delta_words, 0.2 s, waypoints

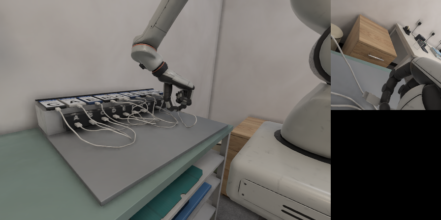R 67 192 668, 11 99 2, 92 -11 37, 0, tips 28 60 155, 32 77 157, 9 64 91, -14 60 81, -31 59 74. Base. Camera 254, 1 27 96, 100 -5 0

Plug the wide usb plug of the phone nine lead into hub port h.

R left 32 down 4 away 14 ccw 9 tipleft 1t499516491i497485490m500500499r500500500l501500500 B500500500
